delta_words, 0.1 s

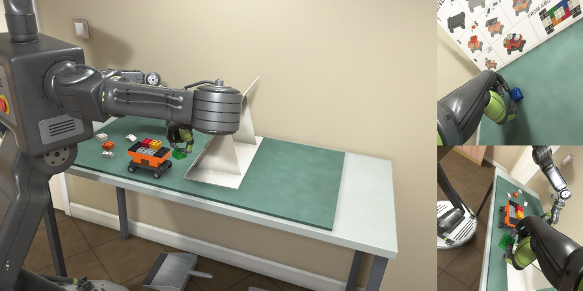R -97 537 1004, 1 100 0, -72 1 70, 7, tips 18 32 106, 18 63 108, 7 45 63, -10 43 56, -22 42 51. L -146 644 1408, -1 100 0, -99 -1 15, 11, tips 17 -28 107, 17 -66 108, 6 -44 74, -9 -40 66, -21 -39 59. Base. Camera 693, 2 45 89, 100 -4 0

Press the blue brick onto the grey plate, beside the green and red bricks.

R left 38 down 2 away 36 ccw 8 close 7t500505499i501495498m500500501r500499501l500500501 L right 0 tipaway 0 close 1t500499500i500500500m500500500r500500500l500500500 B500500500
